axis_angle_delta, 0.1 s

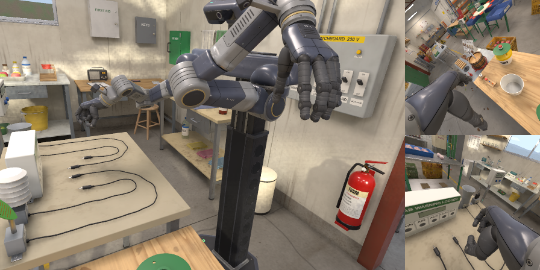R 489 -367 191, 36 3 -93, 41 -90 13, 12, tips 17 27 106, 17 65 108, 6 43 74, -10 40 66, -21 39 59. L 358 449 460, 4 1 -100, -52 -85 -3, 96, tips 15 12 123, 21 -106 124, 4 -106 125, -13 -107 122, -28 -104 102. Base. Camera 760 668 555, -62 -69 -36, -76 65 7

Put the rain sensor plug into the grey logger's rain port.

right position: -0.5 -1.3 -3.3; rotation: 0.20 -0.23 -0.95 8.9; gripper: 1.2; thumb: 0.0 0.1 0.0; index: -0.1 0.1 0.0; middle: 0.0 0.0 0.0; ring: 0.0 0.0 0.1; little: 0.1 0.0 0.1
left position: 0.0 0.0 0.0
base: 0.0 0.0 0.0
